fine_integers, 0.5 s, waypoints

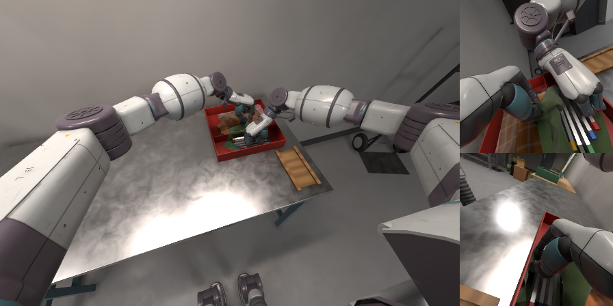R 615 -261 25, -22 3 -98, -1 100 3, 6, tips 22 40 152, 24 77 154, 9 54 91. L 749 -257 90, -13 -15 -98, -14 98 -14, 0, tips 20 -48 151, 25 -66 153, 8 -56 79. Base. Head -14 54. Camera 163 -18 673, 56 -14 -81, -25 -97 0
61548,-26079,2542,235,-29226,-405,556,2168,3963,15240,2352,7715,15441,887,5402,9100,74907,-25693,8962,1919,-29888,2181,0,1993,-4793,15149,2527,-6632,15329,846,-5578,7872,0,0,0,-2502,9512

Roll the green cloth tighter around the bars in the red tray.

61539,-26098,2432,236,-29222,-407,0,2242,4969,15051,2496,6778,15249,891,5418,8361,74920,-25714,8937,1916,-29886,2180,0,2484,-7548,13975,3002,-4067,14103,846,-5583,7866,3,10,0,-2481,9511
